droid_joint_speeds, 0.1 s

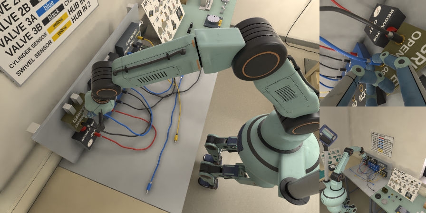R joints -21 31 71 -17 47 29, 641 206 204, 42 0 -91, 91 0 42, 18, tips 0 28 101, 11 1 143, -11 1 142. Torso joints 216. Base. Camera 312 435 787, 17 -49 -86, -94 -34 1

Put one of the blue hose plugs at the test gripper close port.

[0.00, 0.00, 0.00, 0.00, 0.00, 0.00, 0.92, 0.000, 0.001, 0.019, 0.216, 0.047, 0.093, -0.223, 0.053, 0.092, 0.000, 0.000, 0.000, 0.00]
